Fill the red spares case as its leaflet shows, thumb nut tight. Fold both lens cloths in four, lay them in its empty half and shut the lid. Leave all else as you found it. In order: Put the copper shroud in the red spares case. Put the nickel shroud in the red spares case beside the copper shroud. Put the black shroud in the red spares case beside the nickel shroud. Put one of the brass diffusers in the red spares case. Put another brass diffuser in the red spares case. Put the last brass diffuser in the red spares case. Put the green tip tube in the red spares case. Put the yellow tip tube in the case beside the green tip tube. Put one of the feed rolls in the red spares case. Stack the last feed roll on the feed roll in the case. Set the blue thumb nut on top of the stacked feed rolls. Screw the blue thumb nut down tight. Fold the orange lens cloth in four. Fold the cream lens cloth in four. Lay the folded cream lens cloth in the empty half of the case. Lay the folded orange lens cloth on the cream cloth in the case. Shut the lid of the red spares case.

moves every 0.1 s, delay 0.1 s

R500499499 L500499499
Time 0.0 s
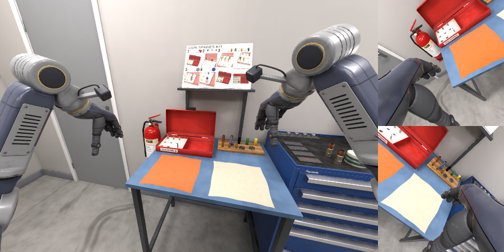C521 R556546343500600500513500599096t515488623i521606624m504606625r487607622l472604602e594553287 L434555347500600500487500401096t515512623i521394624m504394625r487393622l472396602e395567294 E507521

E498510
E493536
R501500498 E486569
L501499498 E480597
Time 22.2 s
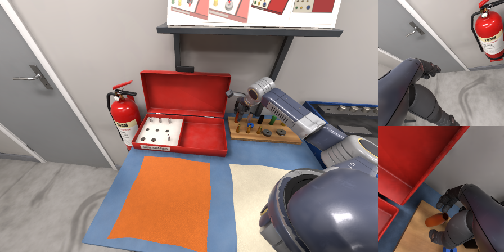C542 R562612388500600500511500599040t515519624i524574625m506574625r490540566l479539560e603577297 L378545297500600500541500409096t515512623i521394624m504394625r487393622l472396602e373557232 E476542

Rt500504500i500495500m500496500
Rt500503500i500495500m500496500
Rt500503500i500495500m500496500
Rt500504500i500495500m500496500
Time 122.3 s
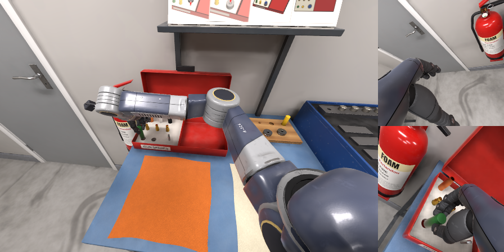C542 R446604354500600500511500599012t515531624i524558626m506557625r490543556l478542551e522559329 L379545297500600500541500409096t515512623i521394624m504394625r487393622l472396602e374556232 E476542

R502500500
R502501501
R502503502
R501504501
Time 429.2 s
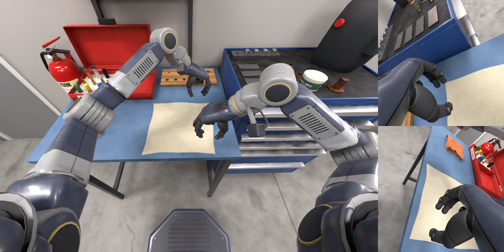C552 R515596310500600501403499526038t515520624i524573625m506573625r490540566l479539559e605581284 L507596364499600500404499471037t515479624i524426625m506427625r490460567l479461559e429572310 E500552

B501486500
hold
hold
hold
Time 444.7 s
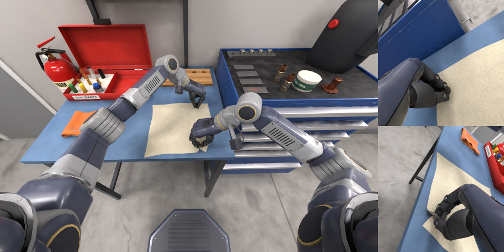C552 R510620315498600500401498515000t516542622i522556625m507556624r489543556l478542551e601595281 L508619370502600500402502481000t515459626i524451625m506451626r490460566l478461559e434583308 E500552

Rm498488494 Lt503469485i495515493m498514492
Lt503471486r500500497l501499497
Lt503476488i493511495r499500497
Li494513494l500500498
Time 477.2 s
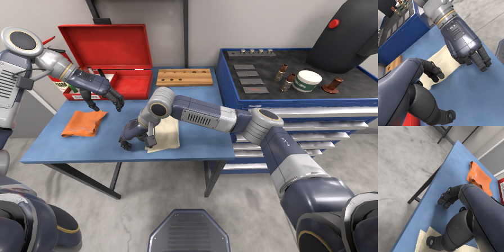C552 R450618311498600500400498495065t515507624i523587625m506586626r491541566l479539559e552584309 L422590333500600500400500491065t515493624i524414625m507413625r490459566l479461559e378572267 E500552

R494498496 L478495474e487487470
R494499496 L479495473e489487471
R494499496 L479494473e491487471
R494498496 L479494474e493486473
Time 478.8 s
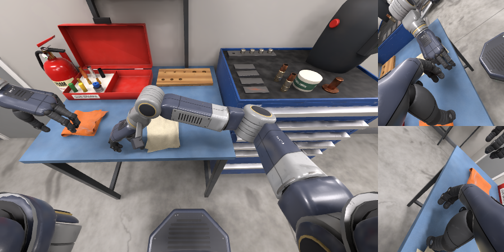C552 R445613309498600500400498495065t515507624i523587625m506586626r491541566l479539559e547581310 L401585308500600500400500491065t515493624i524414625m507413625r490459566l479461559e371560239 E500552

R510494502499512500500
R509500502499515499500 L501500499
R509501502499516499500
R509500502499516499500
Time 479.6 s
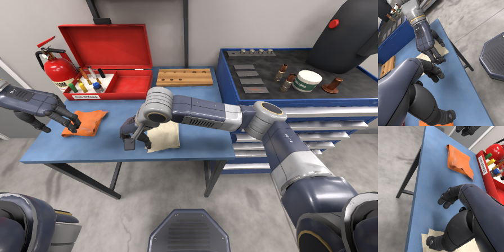C552 R453611311500600498407501537065t515507624i523587625m506586626r491541566l479539559e553579311 L401585308500600500400500491065t515493624i524414625m507413625r490459566l479461559e371560239 E500552

R510500502500516499500
R510500502499515498500
R509499502499515499500
R509499502499516499500
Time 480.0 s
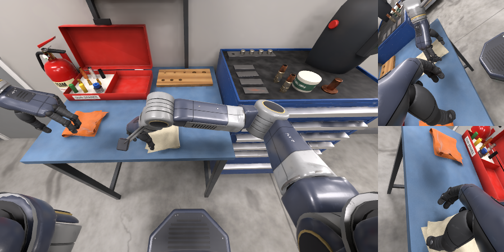C552 R457611313501600496418503558065t515507624i523587625m506586626r491541566l479539559e554578311 L401586308500600500400500491065t515493624i524414625m507413625r490459566l479461559e371560239 E500552

R509500502499516499500
R509500502500515499500
R510500502500515498500e496497501
R510500503499515498500e495496501
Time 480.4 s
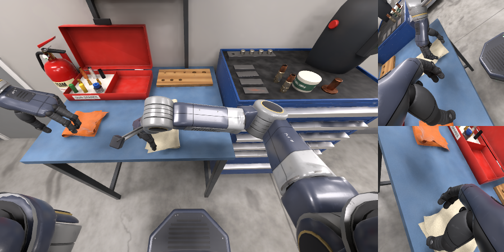C552 R461612314501600495437505577065t515507624i523587625m506586626r491541566l479539559e553577311 L401586308500600500400500491065t515493624i524414625m507413625r490459566l479461559e371560239 E500552

R509500503499516499500e495496501
R509500502499516499500
R510500502499515499500
R510500502499515499500
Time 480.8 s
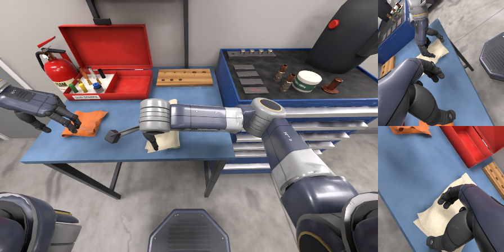C552 R465612316501600492457507590065t515507624i523587625m506586626r491541566l479539559e551576311 L401586308500600500400500491065t515493624i524414625m507413625r490459566l479461559e371560239 E500552

R510500502499516499500
R509500502499516499500
R509500503499515499500
R509500503499515498500e494497501
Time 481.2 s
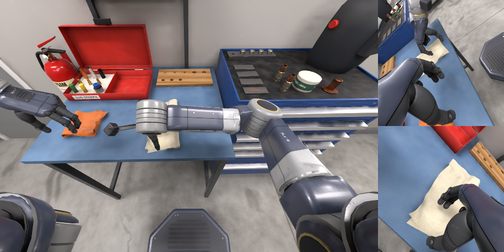C552 R468612317500600491477509597065t515507624i523587625m506586626r491541566l479539559e549577311 L401586308500600500400500491065t515493624i524414625m507413625r490459566l479461559e371560239 E500552

R509501502499515498500e495497501
R507505501500509499500
R505509500
R504512499
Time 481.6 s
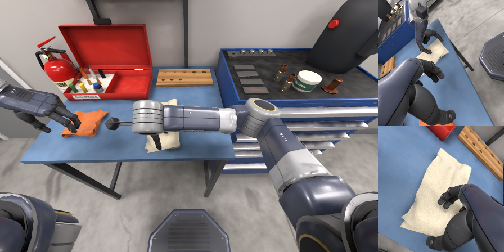C552 R471614318501599490493510599065t515507624i523587625m506586626r491541566l479539559e548577311 L401586309500600500400500491065t515493624i524414625m507413625r490459566l479461559e371560239 E500552

R504511499
R503506499
R501502499
hold
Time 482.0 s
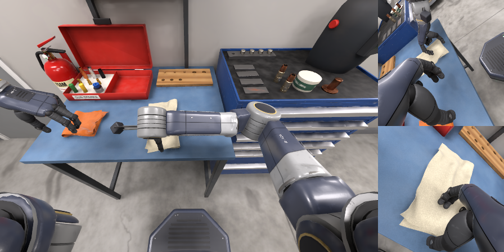C552 R472617318501599490493510599065t515507624i523587625m506586626r491541566l479539559e549579311 L401586308500600500400500491065t515493624i524414625m507413625r490459566l479461559e371560239 E500552

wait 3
R501500499
hold
R501500498
R502500496
R502500493
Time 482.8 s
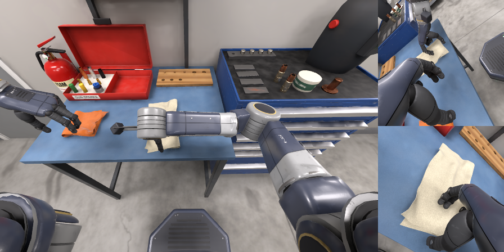C552 R472618318501599490493510599065t515507624i523587625m506586626r491541566l479539559e549579311 L401586308500600500400500491065t515493624i524414625m507413625r490459566l479461559e371560239 E500552

R502500491
R502500491
R502501491
R502501491
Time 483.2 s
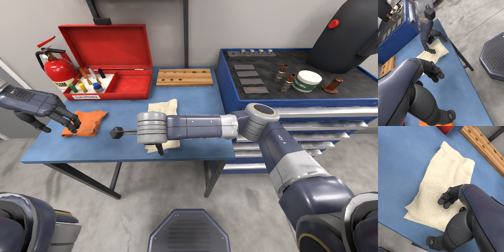C552 R472618314501599490493510599065t515507624i523587625m506586626r491541566l479539559e549580310 L401586308500600500400500491065t515493624i524414625m507413625r490459566l479461559e371560239 E500552

R502500491
R502500491
R502501491
R502502491
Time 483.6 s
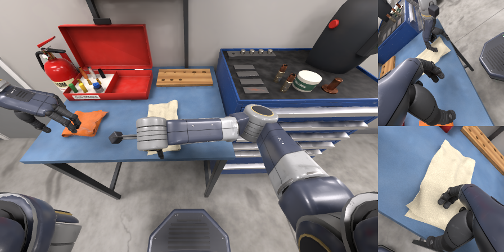C552 R473618311500600490493510599065t515507624i523587625m506587625r491541566l479539559e548581310 L401586309500600500400500491065t515493624i524414625m507413625r490459566l479461559e371560239 E500552

R502501491
R502500491
R502500491
R502501491
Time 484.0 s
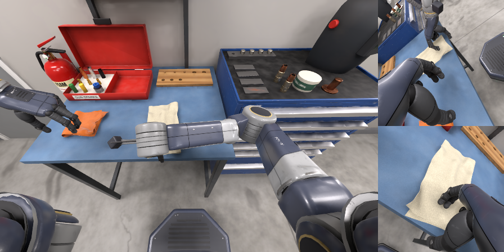C552 R474618307501600490493510599065t515507624i523587625m506587625r491541566l479539559e547582310 L401586309500600500400500491065t515493624i524414625m507413625r490459566l479461559e371560239 E500552

R502500491
R502500491
R502500491
R502500491
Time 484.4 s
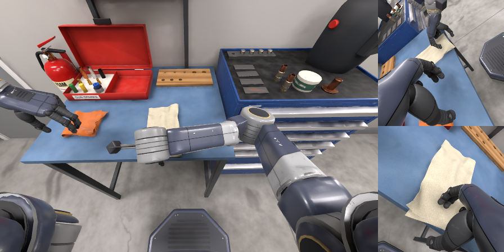C552 R474618304501600490493510599065t515507624i523587625m506587625r491541566l479539559e547583310 L401586309500600500400500491065t515493624i524414625m507413625r490459566l479461559e371560239 E500552

R502500491
R502500491
R502500491
R502500491
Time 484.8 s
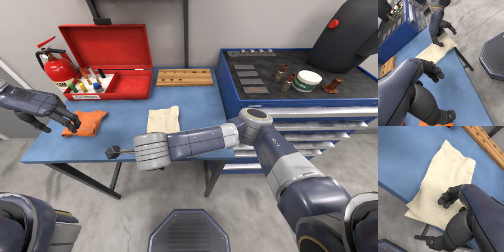C552 R475618300501600490493510599065t515507624i523587625m506587625r491541566l479539559e545584309 L401586309500600500400500491065t515493624i524414625m507413625r490459566l479461559e371560239 E500552

R502500491m500499500
R502500492
R501500495
hold
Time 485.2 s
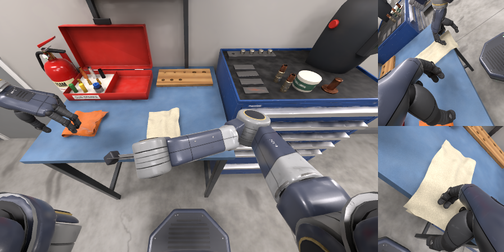C552 R475618298501600490493510599065t515506624i523587625m506587625r491541566l479539559e544584309 L401586309500600500400500491065t515493624i524414625m507413625r490459566l479461559e371560239 E500552

R501500499
hold
hold
R501496499t500498500i500503500m500502500e499496501
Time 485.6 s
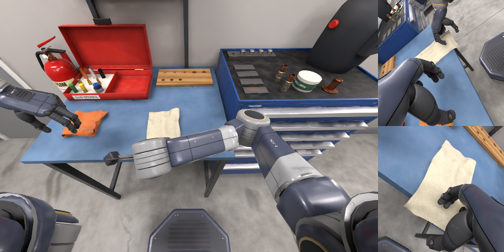C552 R475618297501599490493510599065t515506624i523587625m506587625r491541566l479539559e544585309 L401586309500600500400500491065t515493624i524414625m507413625r490459566l479461559e371560239 E500552

R500492498t500490500i500511500m500512500e497489503
R500490498t500489500m500512500e498487504
R500491499i500507500e499487504
R500494499m500502500
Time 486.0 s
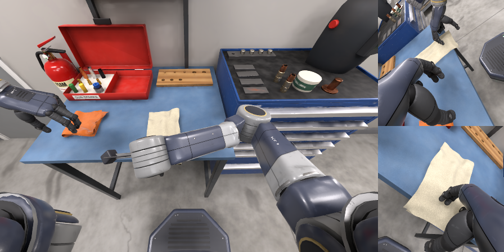C552 R475615297501599490493510599087t515496624i524597625m506598625r491541566l479539559e544580310 L401586309500600500400500491065t515493624i524414625m507413625r490459566l479461559e371560239 E500552

Ri500501500
hold
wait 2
R502500500 B499501500
R504500501 B498503500
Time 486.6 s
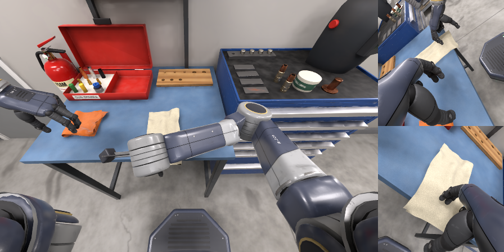C552 R475614297501599490493510599088t515495624i524598625m506598625r491541566l479539559e543579310 L401585309500600500400500491065t515493624i524414625m507413625r490459566l479461559e371560239 E500552

R505499502 B497504500
R506499503 B496505500
R507499504 B495506500
R509500505 B494508500
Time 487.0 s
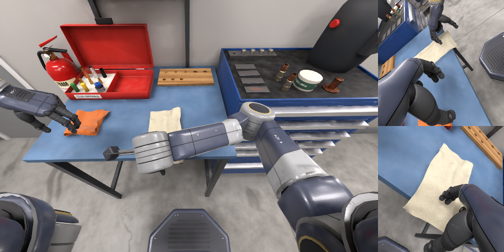C552 R477614299501599490493510599088t515495624i524598625m506598625r491541566l479539559e546579310 L401586308500600500400500491065t515493624i524414625m507413625r490459566l479461559e371560238 E500552

R510500506 B494509500
R510500506 B493509500
R511499507 B492510500
R512499507 B491511500
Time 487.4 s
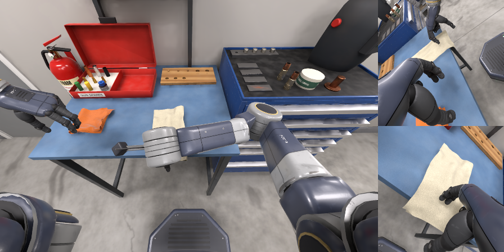C552 R481614302501599490493510599088t515495624i524598625m506598625r491541566l479539559e552580310 L401586308500600500400500491065t515493624i524414625m507413625r490459566l479461559e371560238 E500552

R512499507 B491512500
R513500508e519498500 B491512501
R514500509 B490513501
R514499510 B490513500
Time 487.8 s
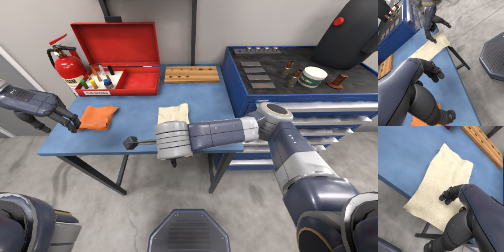C552 R486614306501599490493510599088t515495624i524598625m506598625r491541566l479539559e558579311 L401586309500600500400500491065t515493624i524414625m507413625r490459566l479461559e372560239 E500552

R514499509 B490513500
R514499509 B490513500
R513500509 B490513500
R513500508 B491513500
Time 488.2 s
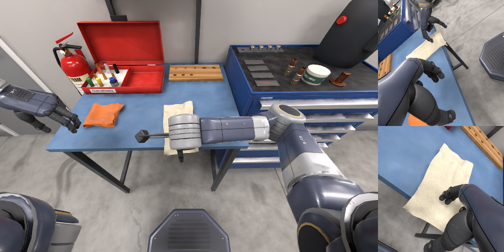C552 R491614310501599490493510599088t515495624i524598625m506598625r491541566l479539559e566580310 L401585309500600500400500491065t515493624i524414625m507413625r490459566l479461559e372560239 E500552

R513500508 B491512500
R512499508 B491511500
R512499507 B491511500
R511499507e513496497 B492510500
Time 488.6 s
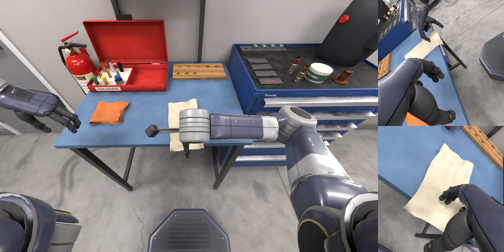C552 R496614314501599490493510599088t515495624i524598625m506598625r491541566l479539559e573580308 L401586309500600500400500491065t515493624i524414625m507413625r490459566l479461559e372560239 E500552

R510500506 B493509500
R509500506 B494508501
R508500505 B495507500
R507499504 B496506500
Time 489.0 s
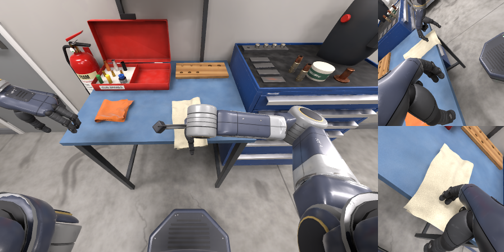C552 R501614317501599490493510599088t515495624i524598625m506598625r491541566l479539559e578579306 L401586309500600500400500491065t515493624i524414625m507413625r490459566l479461559e371560239 E500552

R506499502 B496505500
R504500501 B497504500
hold
R502500500
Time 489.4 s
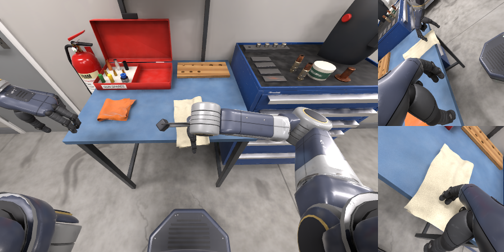C552 R502614318501599490493510599088t515495624i524598625m506598625r491541566l479539559e580580305 L401585309500600500400500491065t515493624i524414625m507413625r490459566l479461559e371560239 E500552

hold
hold
hold
hold
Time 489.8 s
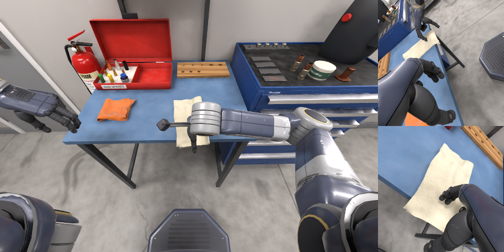C552 R502614318501599490493510599088t515495624i524598625m506598625r491541566l479539559e580579305 L401585309500600500400500491065t515493624i524414625m507413625r490459566l479461559e371560239 E500552

hold
hold
R500501498506500500500
R499503497512500501500
R499503497514500501500
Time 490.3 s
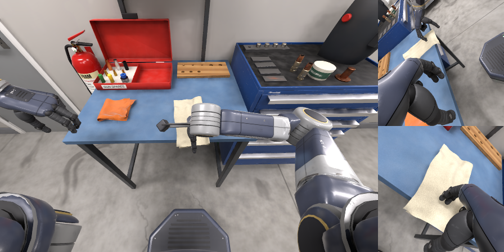C552 R502615318501600493493507600088t515495624i524598625m506598625r491541566l479539559e579579305 L401585308500600500400500491065t515493624i524414625m507413625r490459566l479461559e371560239 E500552

R499503497514501501500
R499503497515501501500
R498504497515500501500e493498503
R498504497514500501500e492497504
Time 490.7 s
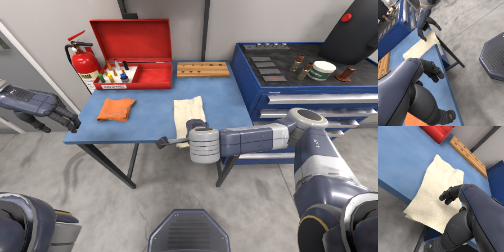C552 R501616318499599515494485599088t515495624i524598625m506598625r491541566l479539559e578580305 L401585309500600500400500491065t515493624i524414625m507413625r490459566l479461559e371560239 E500552

R499503497514500501500
R499504497514500501500
R499504497514500501500t500504500i500496500m500496500
R500504497514501501500t500507501i500496501m500497500
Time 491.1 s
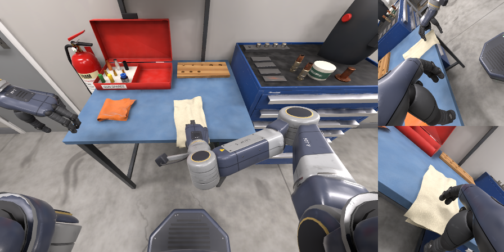C552 R500618318498593536494464593088t515495624i524598625m506598625r491541566l479539559e574580307 L401585309500600500400500491065t515493624i524414625m507413625r490459566l479461559e371560239 E500552

R500505496514501500500t500503500i500497500
R500506496514500500500t500507501i500496501m500496500e483502504
R501506496514500501500t501515501i500492501m500492500r499500497l500500497e487507501
R501505497514500501500t500502500i500499500m500498500r499500500l500499500e504537484
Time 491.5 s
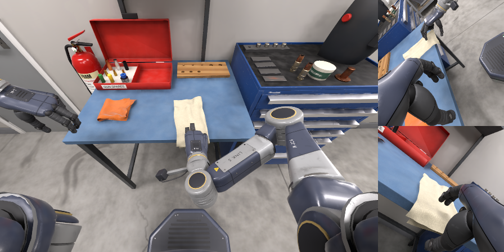C552 R499620318497584555495445584078t515501625i523594626m506595625r491541566l479539559e567581308 L401585309500600500400500491065t515493624i524414625m507413625r490459566l479461559e371560239 E500552

R501505497514500501500t500494499i500503499m500503500e511546477
R503505497514501501500r500500502l500500502e508536479
R502505497514501501500t500498499i500500499m500497500e505526483
R501504499515500500500i500499500m500498500e503520486
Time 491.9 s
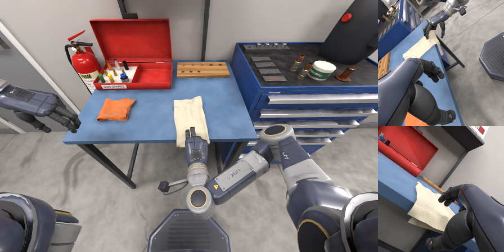C552 R500622317496568573497427568078t515501625i524594625m506594625r490541566l479539559e569599299 L401585309500600500400500491065t515493624i524414625m507413625r490459566l479461559e371560239 E500552

R500503501515500501500t500511501i500495501m500494500r500500498l500500498e503515489
R501502502515500501500t500502500i500498500m500499500r500499500l501500500e502512491
R501501502515500501500t500509500i500494500m500495499r500500499l501500499e502510492
R501501503516500501500t500498500i500502500m500499500r500500501l500500501e501509492
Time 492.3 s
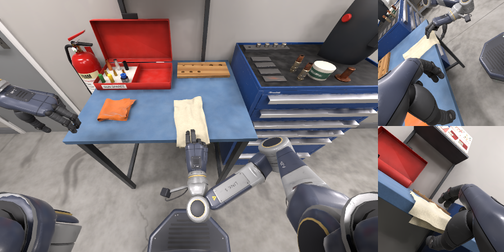C552 R500622318496553585497415553067t515507625i523590626m506589625r490540565l479539559e570603296 L401586309500600500400500491065t515493624i524414625m507413625r490459566l479461559e371560239 E500552

R501501503515500501500t500499500i500499500m500498500e501508492
R501500503510500500500t500500499i500499500e503507493
R501499503t501510500i500494500m500495500r500500499l501500499
R501497503t500502500i500497500m500497500r500500501l501500500e506503495
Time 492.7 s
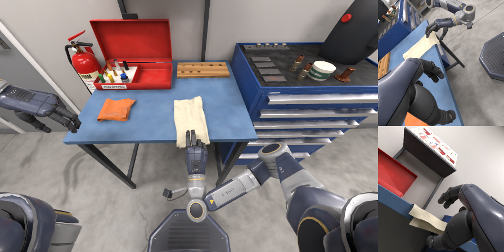C552 R500622320496535594498406535065t515507625i523588626m506587625r490540566l478539559e571607293 L401586309500600500400500491065t515493624i524414625m507413625r490459566l479461559e371560239 E500552

R501496503t500507500i500496500m500495500r500500499e507504494
Rt499496500i500499500m500501500r500500501e505503496
Rm500501500
hold
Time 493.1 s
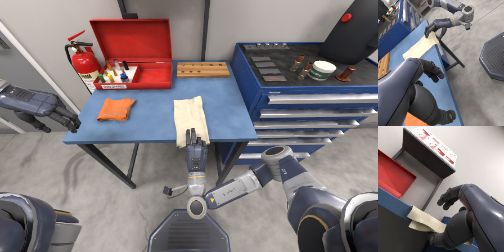C552 R500621322496534594498406534054t515514625i523584626m506583625r490540566l479539559e573608291 L401585309500600500400500491065t515493624i524414625m507413625r490459566l479461559e371560239 E500552

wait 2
Rm500499500
R501499499t501502500e502502497
R501498498t501510499i500496499m500495499r500500498l500500498e504504494
R501497498t500504500i500496500m500495500r500500499l500500501e504505493
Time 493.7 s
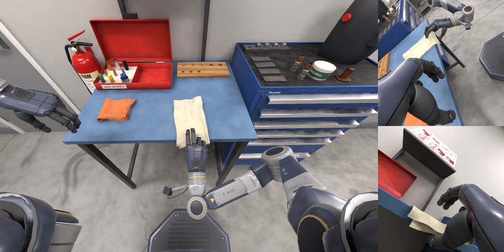C552 R500621322496534594498406534059t515510625i523584626m506584625r490540566l479539559e574609290 L401585309500600500400500491065t515493624i524414625m507413625r490459566l479461559e371560239 E500552

R501496498t500504500i500495500m500495500r500500501l500500501e504505493
R501497498t500503500i500495500m500496500r500500501l500500501e504505493
R501498498i500495500m500495500e504505493
R501498498t500504500i500495500m500495500e504505493
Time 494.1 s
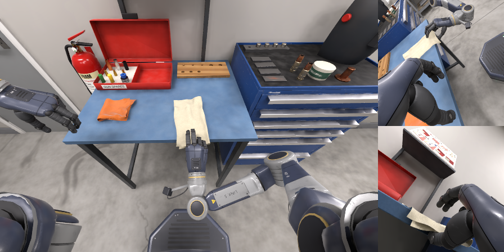C552 R500620321496534594498406534047t515516625i523578625m506578625r490540566l479539560e575611287 L401586309500600500400500491065t515493624i524414625m507413625r490459566l479461559e371560239 E500552

R501498498t500504500i500495500m500496500e504505492
R501498498t500504500i500495500m500496500e503505492
R501498498t500504500i500495500m500496500e503504493
Rt500504500i500495500m500496500e503505492
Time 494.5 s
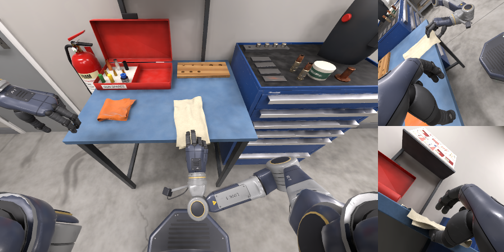C552 R500619321496534594498406534036t515521624i523572625m506572625r490540566l479539560e577613284 L401585309500600500400500491065t515493624i524414625m507413625r490459566l479461559e371560239 E500552

R501499498t500504500m500496500
R501499498t500502500i500499500m500499500
Rt500509498i500495499m500496499r500500498l500500498e501502497
Rt499502500i500499500m500499500r500500499l501500500
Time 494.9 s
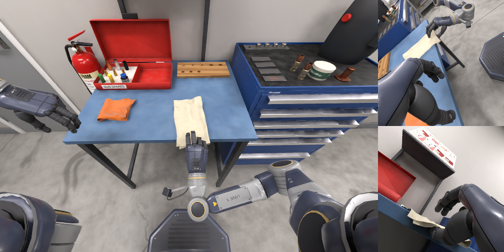C552 R500619320496534594498406534027t516525625i523567625m506567625r490540566l479539560e578615282 L401585309500600500400500491065t515493624i524414625m507413625r490459566l479461559e371560239 E500552

Rt500505499i500497500m500498500l501500500
Rt500500501m500498501r500500501l500500501e501502497
R501500499t500503500i500496500m500496500
Ri500495500m500496500e502502495
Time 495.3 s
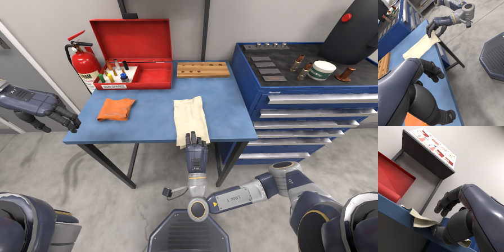C552 R500619320496534594498406534019t515530624i523564625m506565625r490540565l479539559e578615281 L401585309500600500400500491065t515493624i524414625m507413625r490459566l479461559e371560239 E500552

Rt500504500m500495500
Ri500495500m500496500
Rt500503500i500495500m500495500
Rt500504500i500495500m500495500
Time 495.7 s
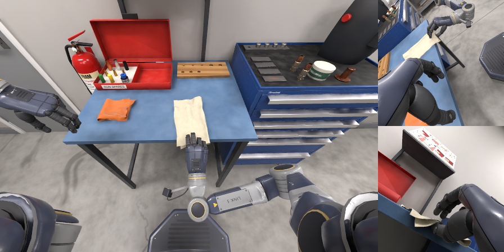C552 R500619320496534594498406534011t515533624i523559625m506560625r490540566l478539560e579616279 L401586309500600500400500491065t515493624i524414625m507413625r490459566l479461559e371560239 E500552

Ri500495500m500495500
Rt500504500i500495500m500495500
Rt500504500i500495500m500495500
Rt500504500i500494499m500495500
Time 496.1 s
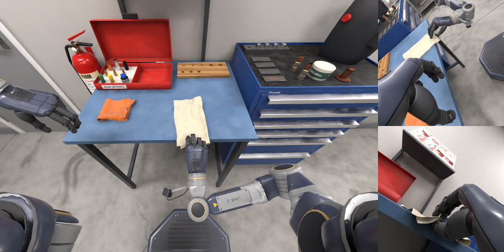C552 R500619320496534594498406534001t515537624i524553626m506554625r490540566l478539560e579616279 L401586309500600500400500491065t515493624i524414625m507413625r490459566l479461559e371560239 E500552

Rt500505500m500495500
Rt500507500m500495500
Rt500507499m500497499
Rt502517494i497492497m499491495r500500499l501500499
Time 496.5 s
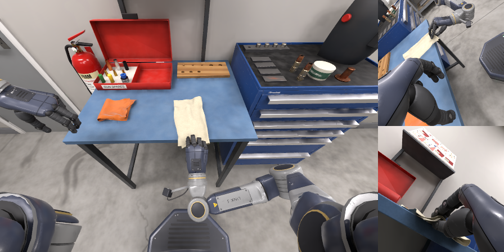C552 R500619320496534594498406534000t515537626i525549625m506550627r490540566l478539560e579616279 L401586309500600500400500491065t515493624i524414625m507413625r490459566l479461559e371560239 E500552

Rt503528488i495487494m498486491r500500497l501500497
Rt504533485i494484493m498483490
Rt504533485r500500497l501500497
R501500499r500500497l501500497e501502496
